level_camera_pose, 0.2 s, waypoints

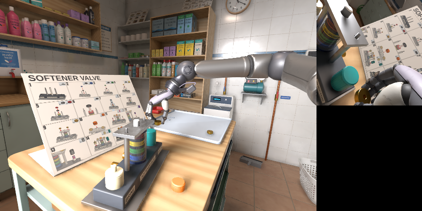R 2 161 528, 0 100 0, -100 0 -6, 19, tips 12 23 104, 18 55 106, 3 54 105, -10 48 102. Base. Camera 271, 0 19 98, 100 -3 0
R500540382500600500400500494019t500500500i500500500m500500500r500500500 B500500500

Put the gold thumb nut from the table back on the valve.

R495529370500600500410500457004t501514496i499491497m500496499
